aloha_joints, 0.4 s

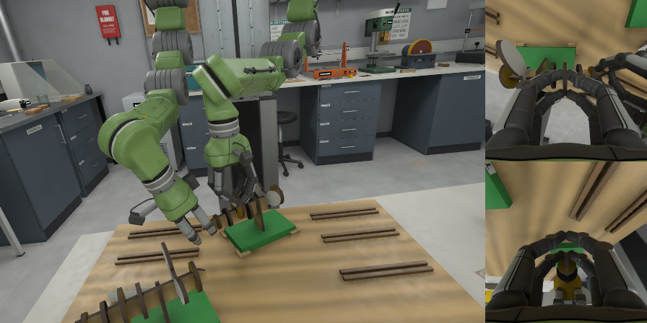R joints 3 11 34 44 157 124 -70, 518 -140 79, -17 35 -92, -91 -41 1, 0, tips 19 -7 146, 18 6 146, -18 9 147, -18 -9 147. L joints -34 5 57 32 138 120 -74, 481 -64 136, -3 4 -100, 39 -92 -5, 0, tips 18 5 146, 18 -10 146, -18 -8 146, -18 7 145. Torso joints 778. Base. Camera 1011 -63 442, -92 4 -39, 7 99 -8
[-0.589, 0.090, 0.997, 0.561, 2.410, 2.091, -1.291, 0.00, 0.018, 0.005, 0.146, 0.018, -0.010, 0.146, -0.018, -0.008, 0.146, -0.018, 0.007, 0.145, 0.060, 0.186, 0.595, 0.771, 2.733, 2.170, -1.216, 0.00, 0.019, -0.007, 0.146, 0.018, 0.006, 0.146, -0.018, 0.009, 0.147, -0.018, -0.009, 0.147, 0.778, 0.000, 0.000, 0.000]

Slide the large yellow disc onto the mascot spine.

[-0.569, 0.018, 1.040, 0.624, 2.448, 2.080, -1.302, 0.00, 0.018, -0.021, 0.129, 0.018, 0.025, 0.123, -0.018, 0.027, 0.122, -0.018, -0.027, 0.122, 0.026, 0.124, 0.654, 0.829, 2.665, 2.193, -1.190, 0.00, 0.019, -0.005, 0.145, 0.018, 0.004, 0.145, -0.018, 0.002, 0.144, -0.018, -0.003, 0.145, 0.778, 0.000, 0.000, 0.000]
